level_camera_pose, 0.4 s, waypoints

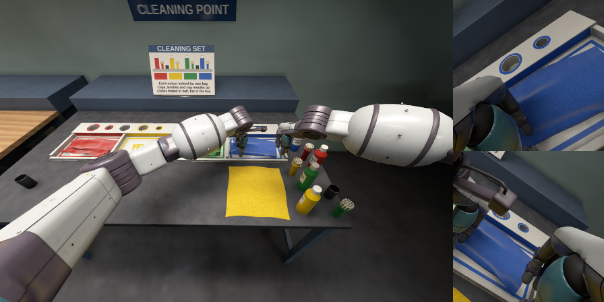R 246 510 516, 0 100 1, 1 -1 100, 24, tips 21 36 153, 30 80 154, 6 80 154. L 74 602 586, 0 98 -20, -1 -20 -98, 8, tips 21 -38 153, 23 -79 155, 9 -54 93. Base. Head 0 46. Camera 634, 0 72 70, 100 0 0
R561627379500600501501499600024t500500500i500500500m500500500 L518651397500598480499480402008t500500500i500500500m500500500 B500500500 E500500

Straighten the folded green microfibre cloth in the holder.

R555628381 L513641396500599484499484401008i500501500
